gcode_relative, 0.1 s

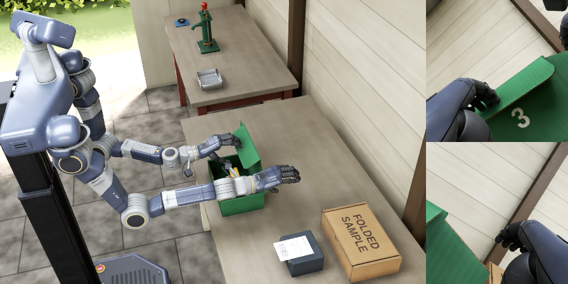R 732 -200 197, 68 14 -72, 72 1 69, 78, tips 15 0 124, 21 93 125, 4 93 125, -13 94 122, -27 93 108. L 597 14 188, 83 1 -56, -56 -1 -83, 70, tips 15 -4 125, 21 -88 125, 4 -91 125, -12 -89 121, -27 -89 109. Base. Camera 340 -1298 1314, 11 77 -62, 98 -20 -8

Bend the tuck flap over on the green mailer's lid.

T1 G91 G1 X0.0 Y0.0 Z0.0 A0.0 B0.0 C0.0 S77.8
T2 G91 G1 X-10.4 Y1.4 Z12.1 A0.0 B0.0 C0.0 S74.8
T2 M100 (thumb) 0.0 1.9 0.0
T2 M100 (index) -0.1 -2.7 0.5
T2 M100 (middle) -0.1 -1.7 0.5
T2 M100 (ring) 0.1 -2.3 0.0
T2 M100 (little) -0.3 -1.8 -0.6
